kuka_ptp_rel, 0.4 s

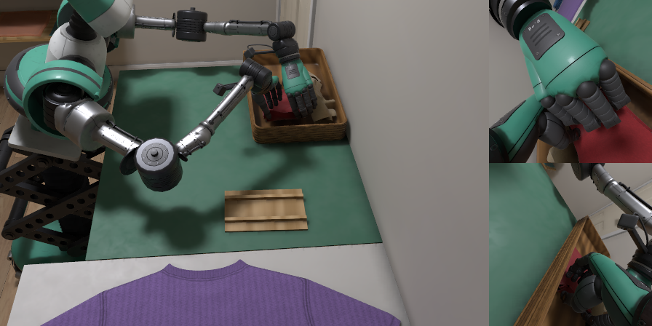R joints 98 43 -67 95 95 -68 -48, 609 -73 37, 30 0 -95, -2 100 -1, 27, tips 15 26 124, 21 68 125, 4 67 125, -12 68 121, -28 68 109. L joints 100 6 -60 56 81 -70 -52, 698 -73 36, 30 0 -95, -2 100 0, 27, tips 15 -26 124, 21 -68 126, 4 -67 125, -13 -67 121, -27 -68 109. Torso joints 90. Base. Camera 482 -1268 937, 4 74 -68, 100 -6 0

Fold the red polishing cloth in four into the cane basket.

R: PTP_REL {A1 1.11, A2 -0.28, A3 0.45, A4 -0.40, A5 0.63, A6 -1.11, A7 0.32}
R: GRIP(30.0)
R: SET_thumb({thumb_x -0.2, thumb_y -2.2, thumb_z -0.3})
R: SET_index({index_x -0.1, index_y 1.4, index_z 0.4})
R: SET_middle({middle_x 0.0, middle_y 2.5, middle_z -0.4})
R: SET_ring({ring_x 0.0, ring_y 2.9, ring_z 0.0})
R: SET_little({little_x -0.1, little_y 2.9, little_z 0.0})
L: PTP_REL {A1 1.77, A2 -0.10, A3 -0.70, A4 -0.65, A5 1.41, A6 -0.47, A7 0.26}
L: GRIP(30.1)
L: SET_thumb({thumb_x 0.0, thumb_y 2.5, thumb_z -0.5})
L: SET_index({index_x 0.1, index_y -3.1, index_z -0.4})
L: SET_middle({middle_x 0.2, middle_y -3.0, middle_z 0.1})
L: SET_ring({ring_x 0.0, ring_y -2.9, ring_z 0.0})
L: SET_little({little_x -0.1, little_y -2.9, little_z 0.0})
